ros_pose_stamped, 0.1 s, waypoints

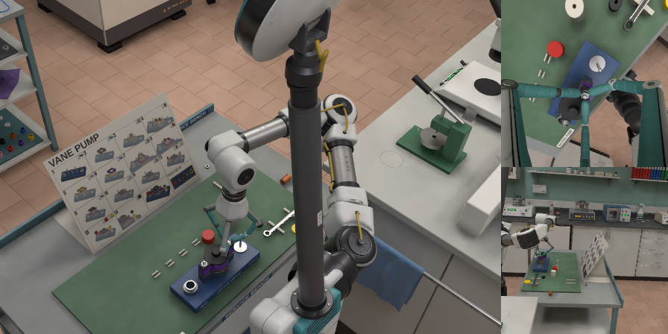R 368 -91 91, 0 9 -100, -100 -2 0, 16, tips 0 -14 167, 14 6 168, -12 9 168. Camera -281 596 1375, 45 -53 -72, -73 -68 5
pose: {position: {x: 0.3681, y: -0.0911, z: 0.0915}, orientation: {x: -0.715, y: 0.698, z: 0.030, w: 0.031}}
gripper: {position: 0.0162}
thumb: {thumb_x: 0.0000, thumb_y: -0.0137, thumb_z: 0.1671}
index: {index_x: 0.0137, index_y: 0.0064, index_z: 0.1680}
middle: {middle_x: -0.0118, middle_y: 0.0087, middle_z: 0.1676}

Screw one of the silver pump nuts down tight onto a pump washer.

pose: {position: {x: 0.3693, y: -0.0925, z: 0.0943}, orientation: {x: -0.729, y: 0.683, z: 0.030, w: 0.032}}
gripper: {position: 0.0158}
thumb: {thumb_x: 0.0000, thumb_y: -0.0144, thumb_z: 0.1673}
index: {index_x: 0.0134, index_y: 0.0069, index_z: 0.1680}
middle: {middle_x: -0.0128, middle_y: 0.0077, middle_z: 0.1677}
